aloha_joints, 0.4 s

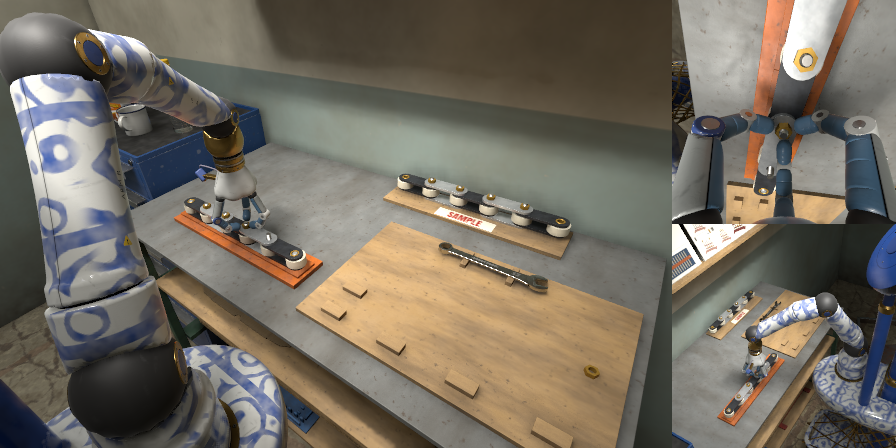R joints -59 27 -27 102 15 54 41, 423 279 59, 1 1 -100, 96 -28 0, 25, tips 0 -20 133, 18 11 132, -18 10 133. Torso joints 474. Base. Camera 29 -342 542, 61 54 -58, 63 -78 -7
[-1.025, 0.471, -0.475, 1.778, 0.261, 0.945, 0.724, 0.18, 0.000, -0.020, 0.133, 0.018, 0.011, 0.132, -0.018, 0.010, 0.133, 0.474, 0.000, 0.000, 0.000]

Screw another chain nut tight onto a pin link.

[-1.017, 0.468, -0.467, 1.787, 0.257, 0.938, 0.690, 0.18, 0.000, -0.020, 0.133, 0.017, 0.011, 0.132, -0.018, 0.011, 0.133, 0.474, 0.000, 0.000, 0.000]
